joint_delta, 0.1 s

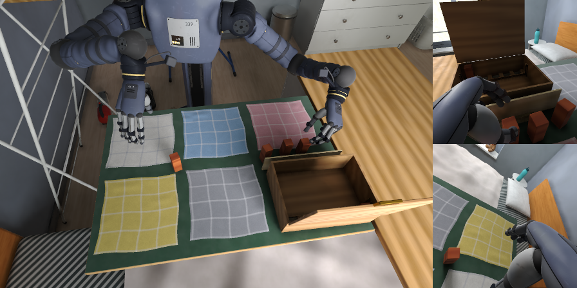R joints 92 22 -70 96 -122 98 -114, 580 -38 230, 0 0 -100, 100 0 0, 96, tips 15 -12 123, 21 106 124, 4 106 125, -13 107 122, -28 104 102. L joints -6 51 39 101 81 -73 13, 475 497 118, 27 -53 -81, -95 -27 -14, 42, tips 15 -19 124, 24 -75 125, 7 -76 126, -10 -40 66, -21 -39 60. Torso joints 579. Base. Camera 1029 219 799, -57 -5 -82, -10 100 0

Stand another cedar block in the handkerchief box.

Rt500500500 L493486496495497507483500t500500500i500500500r500500500l500500500
